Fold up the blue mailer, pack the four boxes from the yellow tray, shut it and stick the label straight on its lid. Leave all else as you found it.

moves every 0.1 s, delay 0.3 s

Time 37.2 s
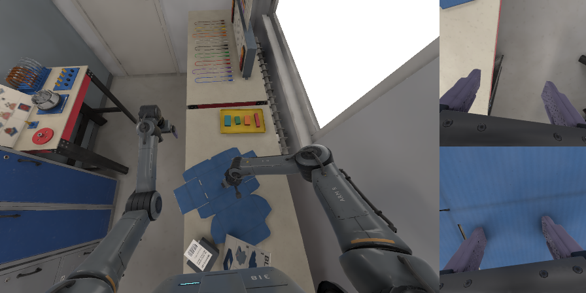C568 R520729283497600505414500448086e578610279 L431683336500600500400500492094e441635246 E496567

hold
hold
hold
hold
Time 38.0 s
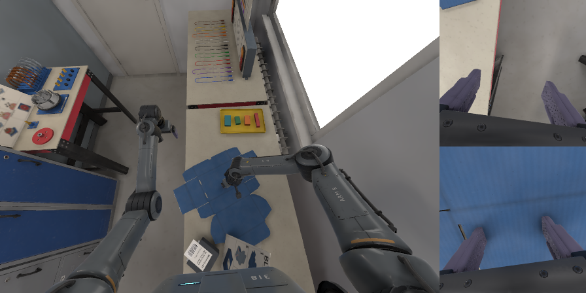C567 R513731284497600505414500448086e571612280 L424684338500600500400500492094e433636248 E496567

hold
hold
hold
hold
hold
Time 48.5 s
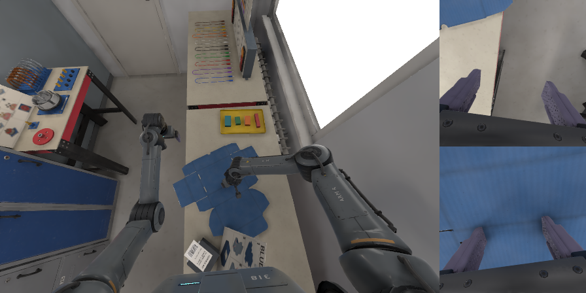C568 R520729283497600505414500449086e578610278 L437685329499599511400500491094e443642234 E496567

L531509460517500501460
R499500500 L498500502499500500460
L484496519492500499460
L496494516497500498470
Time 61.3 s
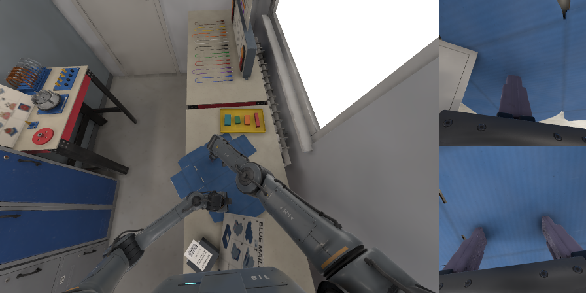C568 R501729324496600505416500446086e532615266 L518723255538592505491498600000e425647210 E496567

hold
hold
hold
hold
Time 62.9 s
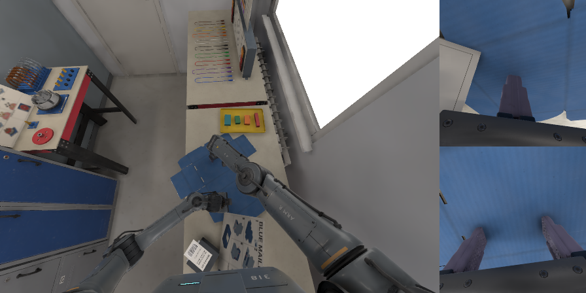C567 R494731325497600505416500446086e525616267 L511725255538592505492498600000e418649211 E496567

R500507498 L500500494
L500500494
L500500493
L499500494500501500500
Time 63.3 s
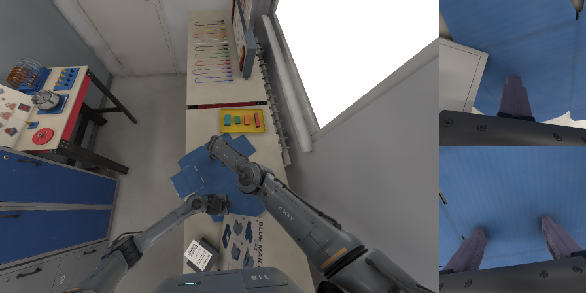C567 R494731325497600505416500446086e525616268 L511725253538592504493498600000e417649210 E496567

L499500494
L500500494
R501507497 L500500493
L500501495
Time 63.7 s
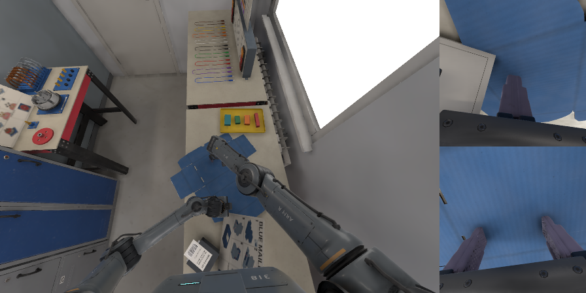C567 R494731325497600505416500446086e525616267 L511725250538592504494498600000e416649209 E496567

L499501496
L500500496
L500500496
L500500496
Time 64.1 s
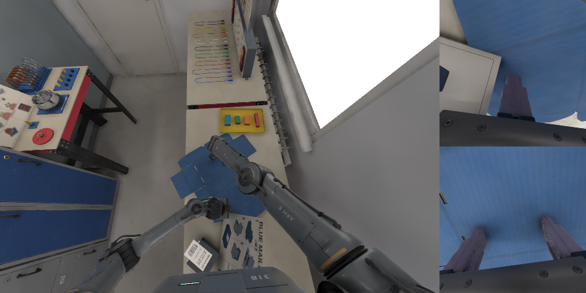C568 R501730324497600505416500446086e532615266 L518723247538592504494498600000e423647206 E496567

L499500496
L499500496
L500500496
L500500496
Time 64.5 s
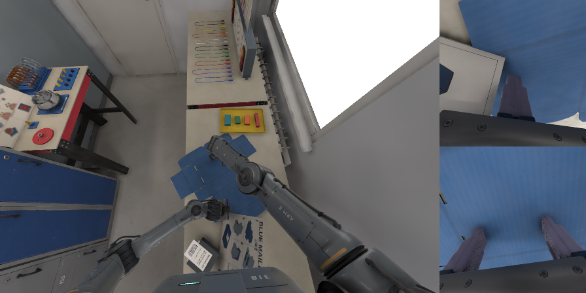C568 R501730324497600505416500446086e532615266 L518723245538592504494498600000e422647205 E496567

R501507497 L499500496
L499500496
L499500496
L499500496
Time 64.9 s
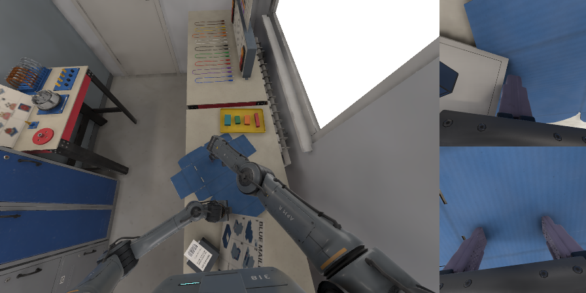C568 R501730324497600505416500446086e532615266 L518723244538592504494498600000e422647205 E496567

L500501496
L500501495
L500501494
L499500493499501500500
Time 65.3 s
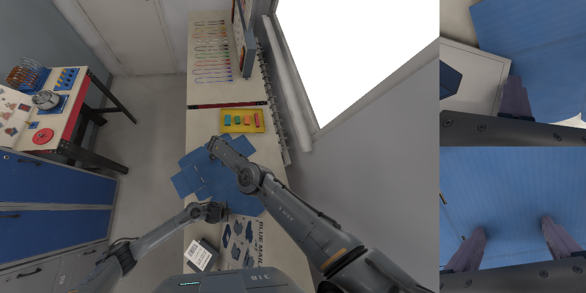C568 R501730324497600505416500446086e532615266 L518723243538592504494498600000e421647204 E496567

L499500492
R500501498500500500500 L500501499500500500500
hold
hold
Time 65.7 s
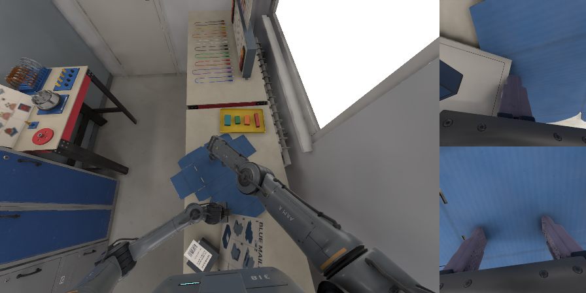C567 R494731325497600505416500446086e525616268 L510724244538592505494498600000e413648205 E496567

hold
R500501501
hold
hold
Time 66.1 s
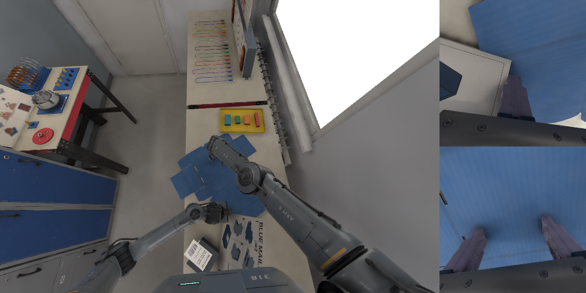C568 R501729323497600504416500446086e532614266 L518723243538592505494497600000e421647204 E496567

hold
hold
R500501500
R500501500
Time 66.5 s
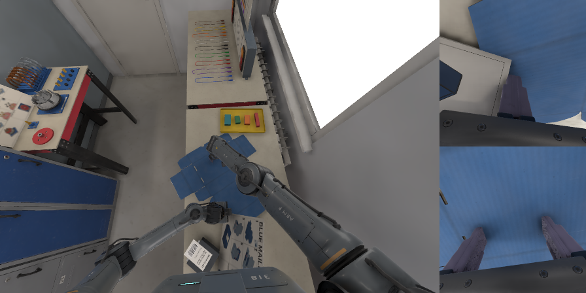C568 R501729323497600505416500446086e532614266 L518723243538592505494497600000e421647204 E496567

R500503500
Re502500501
R500504499
Re504499503 L500500498
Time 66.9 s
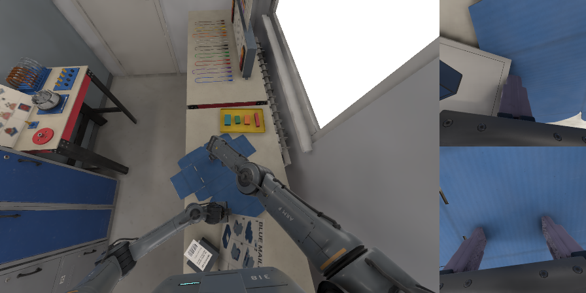C568 R501729324497600505416500446086e532614266 L518723243538592505494497600000e421647204 E496567

L499500497
L500500496
L500501495
L500500494499500500500
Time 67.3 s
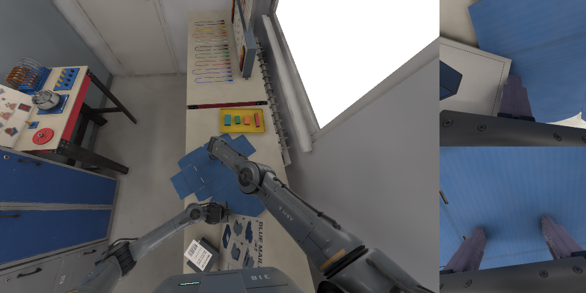C568 R501730324497600504416500446086e533614267 L518723243538592505494497600000e421647204 E496567

L500501493
R500501499500500500500 L500500499500500500500
hold
hold
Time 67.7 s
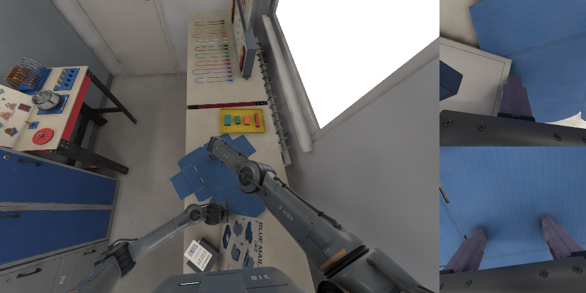C568 R501729324498600504416500446086e533613267 L518723242538592505493497600000e420647203 E496567

hold
hold
hold
hold
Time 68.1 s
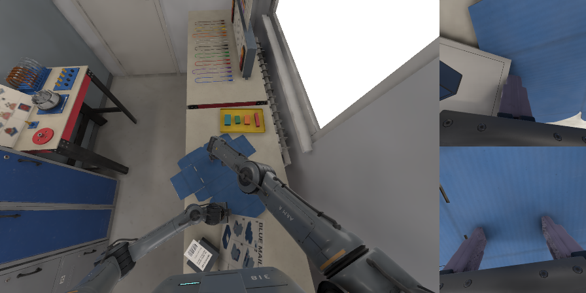C568 R501729324498600504416500446086e533613267 L518723242538592505493497600000e420647203 E496567

hold
hold
hold
hold
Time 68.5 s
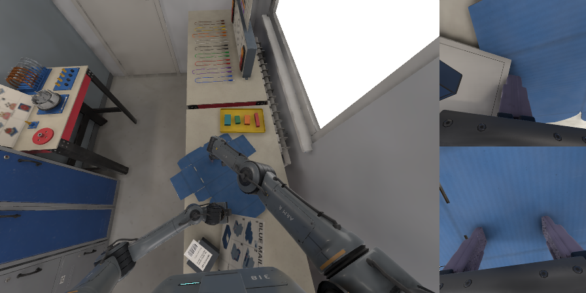C568 R501729324498600504416500446086e533613267 L518723242538592505493497600000e420647203 E496567

hold
hold
hold
hold
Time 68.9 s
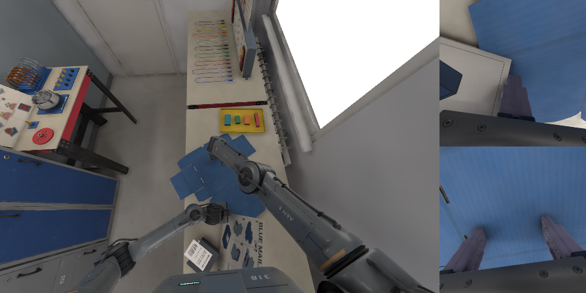C568 R501729324497600504416500446086e533613267 L518723242538592505493497600000e420647203 E496567

hold
hold
hold
hold
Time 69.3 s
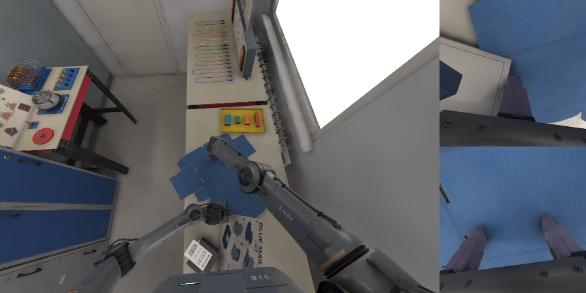C568 R501729324498600504416500446086e533613267 L518723242538592505493497600000e420647203 E496567

hold
hold
R500501499
hold
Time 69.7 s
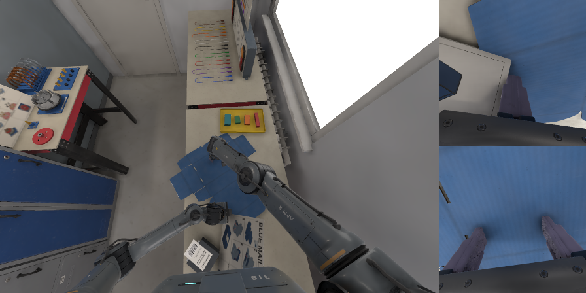C568 R501729324498600504416500446086e533613267 L518723242538592505493497600000e420647203 E496567

hold
hold
hold
hold
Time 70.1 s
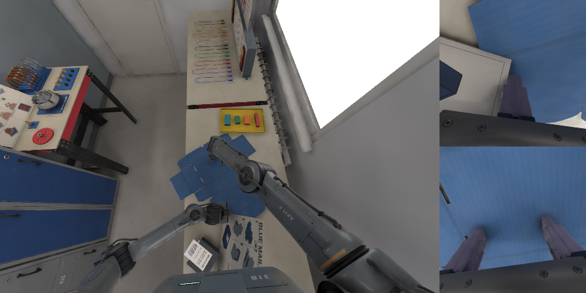C568 R501729324498600504416500446086e533613268 L518723242538592505493497600000e420647203 E496567

hold
hold
hold
hold
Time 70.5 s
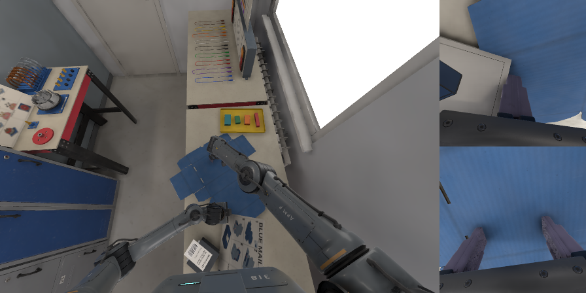C568 R501729323498600504416500446086e533613268 L518723242538592505493497600000e420647203 E496567

hold
hold
hold
hold
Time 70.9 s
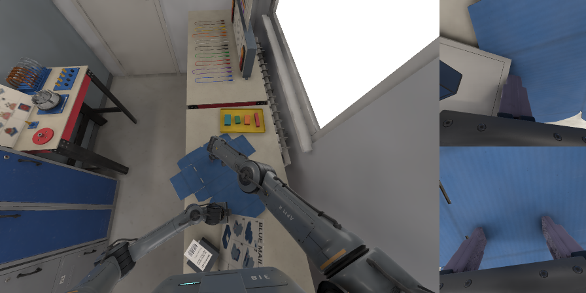C568 R501729323498600504416500446086e533613268 L518723242538592505493497600000e420647203 E496567

hold
hold
hold
hold
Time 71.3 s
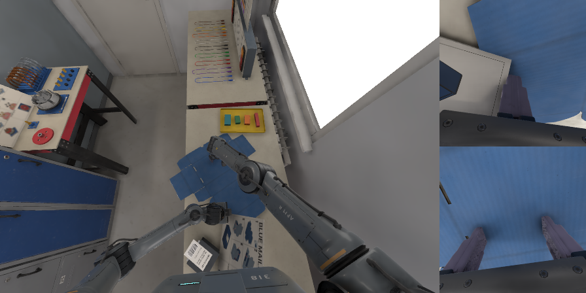C568 R501729323498600504416500446086e533613268 L518723242538592505493497600000e420647203 E496567

hold
hold
hold
hold
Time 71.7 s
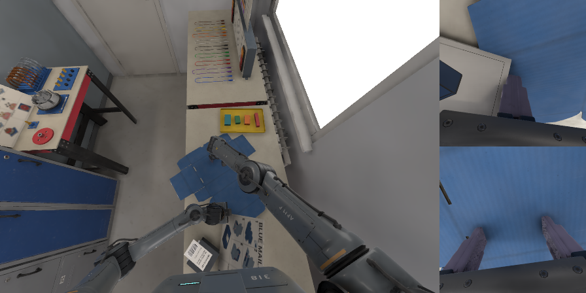C568 R501729323498600504416500446086e533613268 L518723242538592505493497600000e420647203 E496567

hold
hold
hold
R500501500
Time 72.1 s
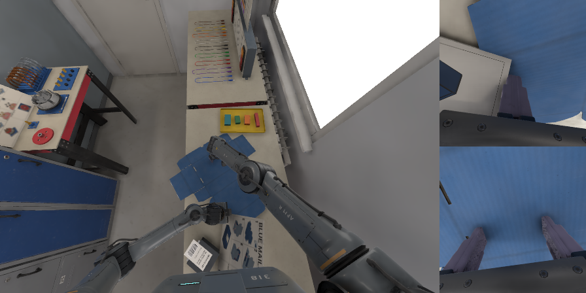C568 R501729323498600504416500446086e533613268 L518723242538592505493497600000e420647203 E496567

hold
hold
L500500499
hold
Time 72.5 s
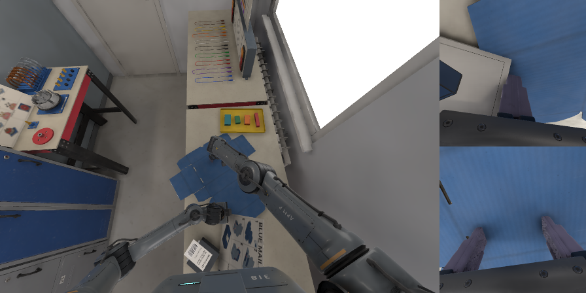C568 R501729324497600504416500446086e533613268 L518723242538592505493497600000e420647203 E496567

hold
hold
hold
hold
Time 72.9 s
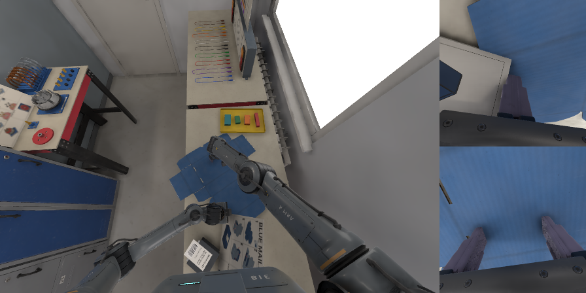C568 R501729324497600504416500446086e533613267 L518723242538592505493497600000e420647203 E496567

hold
R500502499
L500500498
R501501500e498504495 L499500497
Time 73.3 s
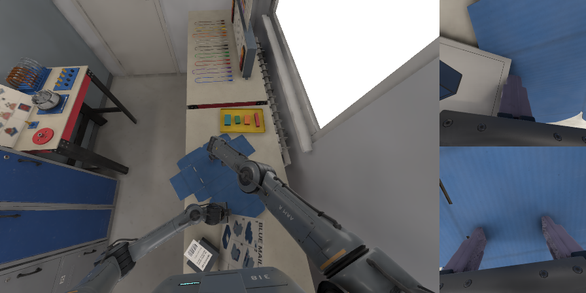C568 R501729324498600504416500446086e533613268 L518723242538592505493497600000e420647203 E496567

R501501501e498503496 L499501495
R500501501e501501500 L500501494
R501500501e502499502 L500501494
R501501500500500501500e501500500 L500501494499500500500
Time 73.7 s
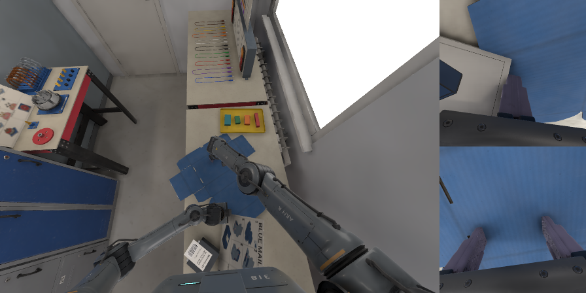C568 R501730324498600504416500446086e532614267 L517723242538592506493497600000e420647203 E496567

hold
hold
hold
L499500499
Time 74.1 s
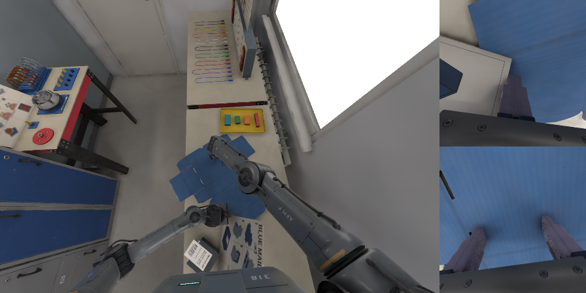C568 R501729324497600504416500446086e532614267 L518723240538592505493497600000e420647203 E496567

hold
hold
hold
Re498503497
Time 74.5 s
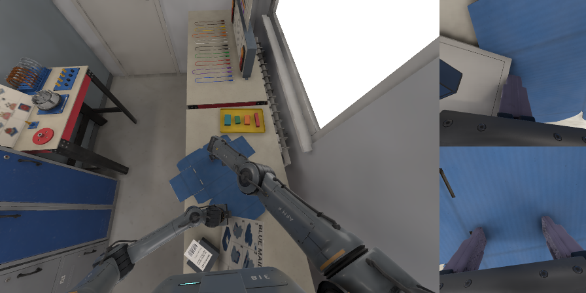C568 R501728330497600504415500447086e532613272 L517722246538592505494497600000e419645209 E496567

hold
hold
hold
hold
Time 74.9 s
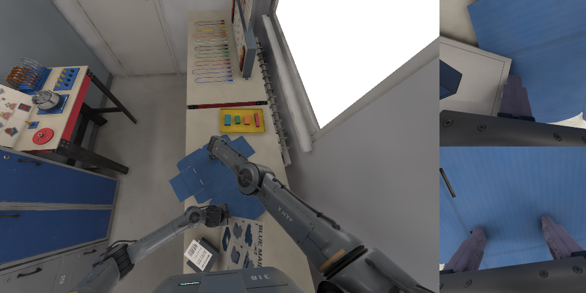C568 R501729324497600504416500446086e532614266 L517723240538592505493497600000e420647202 E496567

hold
hold
hold
hold
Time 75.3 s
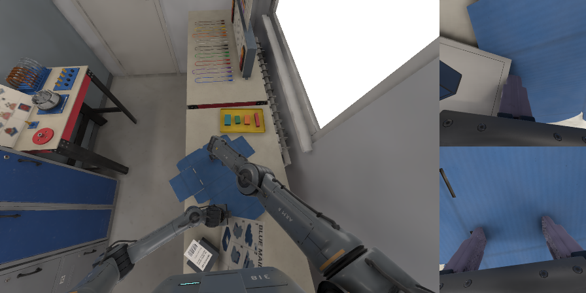C568 R501729324497600504416500446086e532615266 L517723240538592505493497600000e420647202 E496567

hold
hold
hold
hold
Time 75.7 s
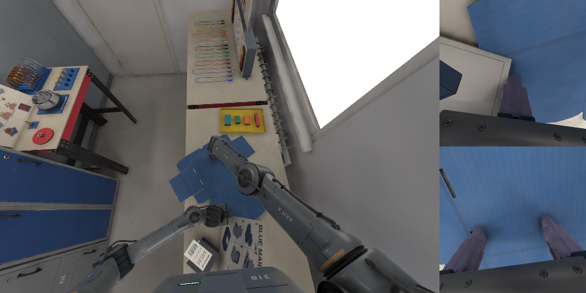C568 R501729324497600504416500446086e532615266 L517723240538592505493497600000e420647202 E496567

hold
hold
hold
hold
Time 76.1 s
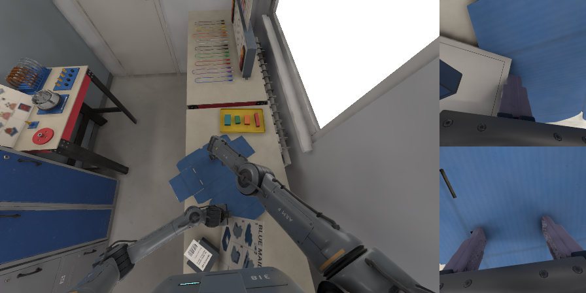C568 R501729324497600504416500446086e532614266 L517723240538592505493497600000e420647202 E496567

Re502499502
Re504497505
R500501500
R500502499
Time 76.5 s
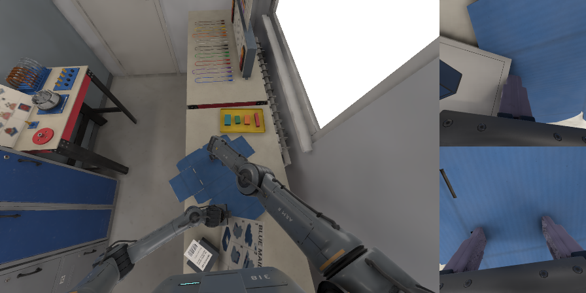C568 R501729324497600504416500446086e532614266 L517723240538592505493497600000e420647202 E496567

L500500499
L500500498
hold
L500500497
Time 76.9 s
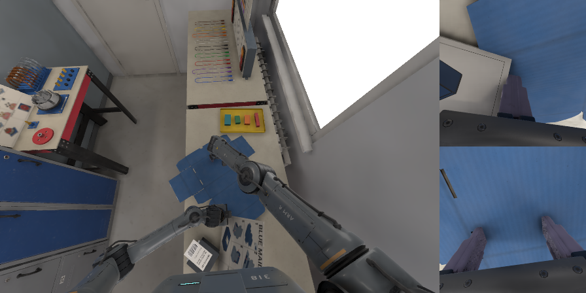C568 R501729324497600504416500446086e533614267 L517723240538592505493497600000e420647202 E496567

L500500497
hold
hold
L499500498
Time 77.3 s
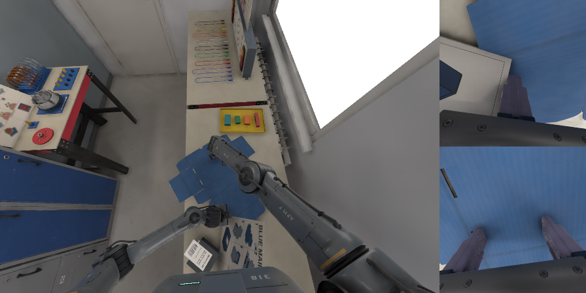C568 R501729324497600504416500446086e533614267 L517723239538592505493497600000e419647202 E496567

hold
L500500498
hold
hold
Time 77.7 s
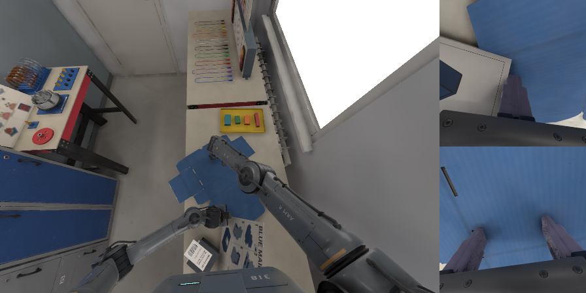C568 R501729324497600504416500446086e533614267 L517723239538592505493497600000e419646202 E496567

L500500498
hold
hold
hold
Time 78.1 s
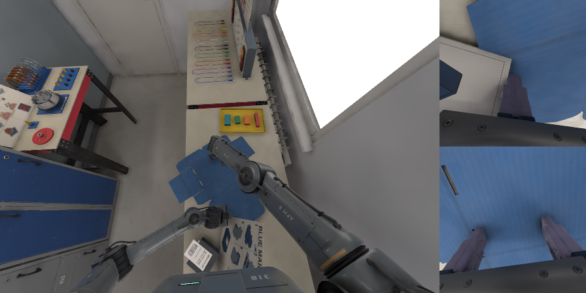C568 R501729324497600504416500446086e533614267 L517723239538592505493497600000e419646202 E496567

L500500499
L500500498
hold
hold
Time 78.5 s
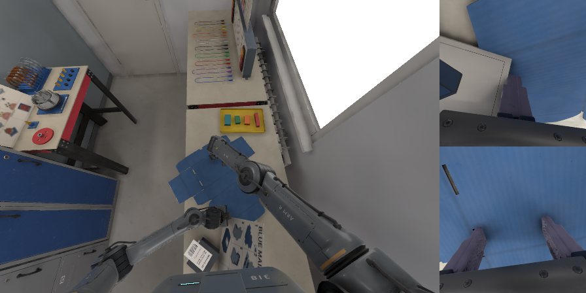C568 R501729324497600504416500446086e533614267 L517723238538592505493497600000e419646202 E496567

hold
L500500498
hold
hold
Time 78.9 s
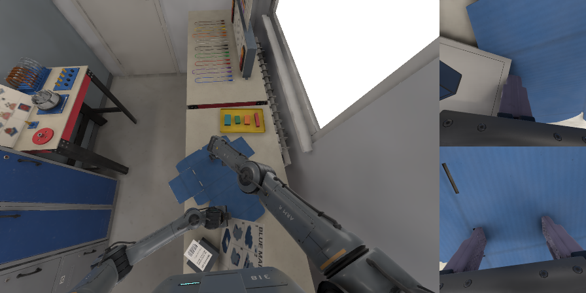C568 R501729324497600504416500446086e533614267 L517723238538592505493497600000e419646201 E496567

L500500498
L500500498
hold
hold
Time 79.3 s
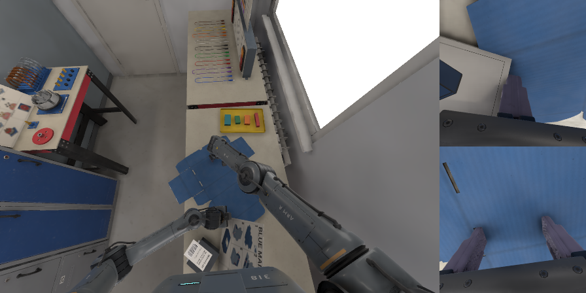C568 R501729324497600504416500446086e533614267 L517723238538592505493497600000e419646201 E496567

L500500498
hold
hold
L500500498
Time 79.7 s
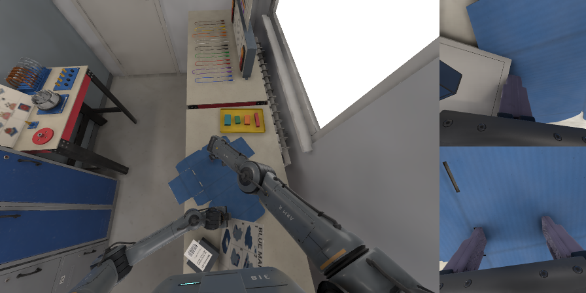C568 R501729324497600504416500446086e533614267 L517723237538592505493497600000e418646201 E496567

hold
hold
L500500498
hold
